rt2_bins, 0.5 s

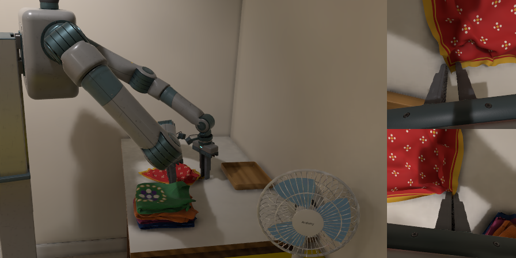R 493 -137 810, 18 4 -98, 21 -98 0, 2. L 681 -80 794, 9 2 -100, -21 98 0, 18. Base. Camera -101 -1444 1539, 44 84 -32, 89 -44 5

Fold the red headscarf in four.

0 128 128 128 128 128 128 255 127 132 128 128 128 128 237 128 128 128
